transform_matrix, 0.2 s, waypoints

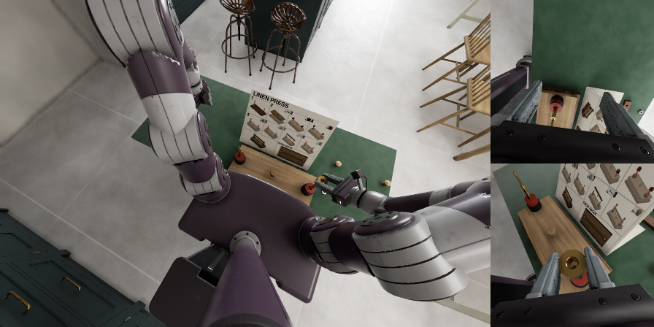R 280 -168 232, 30 68 -67, 91 -41 -1, 39. L 306 383 309, 0 0 -100, 100 1 0, 92. Base. Camera -9 25 858, 32 16 -93, 45 -89 0
right matrix: 0.277 0.912 0.302 0.280 0.605 -0.409 0.683 -0.168 0.746 -0.006 -0.666 0.232; gripper: 0.039
left matrix: -0.014 1.000 0.004 0.306 1.000 0.014 0.003 0.383 0.003 0.004 -1.000 0.309; gripper: 0.092
base: 0.000 0.000 0.000

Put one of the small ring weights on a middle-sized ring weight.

right matrix: 0.276 0.912 0.302 0.280 0.606 -0.410 0.682 -0.168 0.746 -0.006 -0.666 0.227; gripper: 0.000
left matrix: -0.014 1.000 0.006 0.306 1.000 0.014 0.000 0.383 0.000 0.006 -1.000 0.309
